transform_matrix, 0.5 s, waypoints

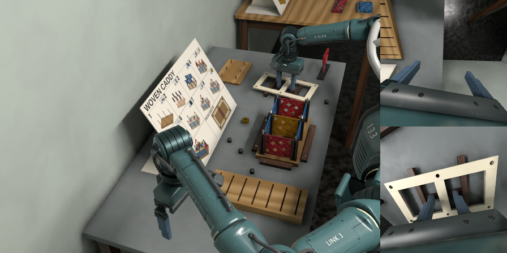R 520 -437 21, 0 -1 -100, 100 2 0, 44. L 418 399 215, 0 0 -100, 0 100 0, 110. Base. Camera 31 855 954, 46 -62 -63, -83 -55 -8
right matrix: -0.025 1.000 -0.001 0.520 1.000 0.025 -0.007 -0.437 -0.007 -0.001 -1.000 0.021; gripper: 0.044
left matrix: -1.000 0.000 0.000 0.418 0.000 1.000 0.000 0.399 0.000 0.000 -1.000 0.215; gripper: 0.110
base: 0.000 0.000 0.000

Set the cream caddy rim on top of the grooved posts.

right matrix: -0.025 1.000 0.000 0.520 1.000 0.025 -0.007 -0.437 -0.007 0.000 -1.000 0.021; gripper: 0.000
left matrix: -1.000 0.000 0.000 0.418 0.000 1.000 0.000 0.398 0.000 0.000 -1.000 0.215
